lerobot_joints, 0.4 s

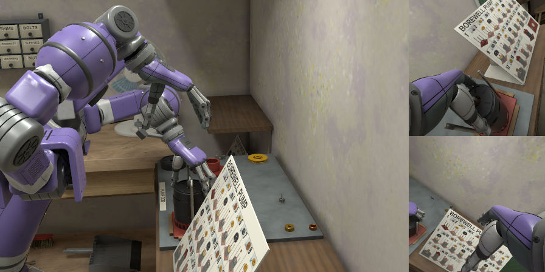R joints 35 121 50 115 117 -88 46, 378 -243 393, 0 0 -100, 100 0 0, 96, tips 15 -12 123, 21 106 124, 4 106 125, -13 107 122. L joints 128 41 -82 135 67 -76 61, 420 16 125, 0 0 -100, -81 59 0, 93, tips 15 7 125, 24 -101 125, 6 -101 125, -10 -43 56. Torso joints 305. Base. Camera 344 -1233 707, 9 94 -33, 99 -10 -3
{"right_j1.pos": 35.3, "right_j2.pos": 121.4, "right_j3.pos": 50.4, "right_j4.pos": 114.5, "right_j5.pos": 116.7, "right_j6.pos": -88.3, "right_j7.pos": 46.1, "right_grip.pos": 100, "right_thumb_x.pos": 14.9, "right_thumb_y.pos": -12.0, "right_thumb_z.pos": 123.1, "right_index_x.pos": 21.1, "right_index_y.pos": 105.6, "right_index_z.pos": 124.2, "right_middle_x.pos": 3.9, "right_middle_y.pos": 106.3, "right_middle_z.pos": 125.3, "right_ring_x.pos": -12.5, "right_ring_y.pos": 106.7, "right_ring_z.pos": 121.6, "left_j1.pos": 127.8, "left_j2.pos": 41.4, "left_j3.pos": -82.4, "left_j4.pos": 135.4, "left_j5.pos": 67.1, "left_j6.pos": -76.0, "left_j7.pos": 61.3, "left_grip.pos": 96, "left_thumb_x.pos": 14.8, "left_thumb_y.pos": 6.6, "left_thumb_z.pos": 124.5, "left_index_x.pos": 24.0, "left_index_y.pos": -101.1, "left_index_z.pos": 125.0, "left_middle_x.pos": 6.1, "left_middle_y.pos": -100.8, "left_middle_z.pos": 125.5, "left_ring_x.pos": -10.4, "left_ring_y.pos": -43.0, "left_ring_z.pos": 56.1, "t1.pos": 304.7, "forward.pos": 0.0, "left.pos": 0.0, "turn_left.pos": 0.0}

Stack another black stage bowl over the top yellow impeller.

{"right_j1.pos": 35.3, "right_j2.pos": 121.5, "right_j3.pos": 50.4, "right_j4.pos": 114.5, "right_j5.pos": 116.8, "right_j6.pos": -88.3, "right_j7.pos": 46.1, "right_grip.pos": 100, "right_thumb_x.pos": 14.9, "right_thumb_y.pos": -12.0, "right_thumb_z.pos": 123.1, "right_index_x.pos": 21.1, "right_index_y.pos": 105.6, "right_index_z.pos": 124.3, "right_middle_x.pos": 3.9, "right_middle_y.pos": 106.3, "right_middle_z.pos": 125.3, "right_ring_x.pos": -12.6, "right_ring_y.pos": 106.7, "right_ring_z.pos": 121.6, "left_j1.pos": 127.6, "left_j2.pos": 41.5, "left_j3.pos": -82.5, "left_j4.pos": 135.6, "left_j5.pos": 66.8, "left_j6.pos": -75.9, "left_j7.pos": 61.4, "left_grip.pos": 100, "left_thumb_x.pos": 15.7, "left_thumb_y.pos": 12.2, "left_thumb_z.pos": 122.8, "left_index_x.pos": 23.2, "left_index_y.pos": -106.6, "left_index_z.pos": 123.9, "left_middle_x.pos": 6.1, "left_middle_y.pos": -105.0, "left_middle_z.pos": 125.5, "left_ring_x.pos": -10.4, "left_ring_y.pos": -42.0, "left_ring_z.pos": 59.1, "t1.pos": 304.7, "forward.pos": 0.0, "left.pos": 0.1, "turn_left.pos": 0.0}
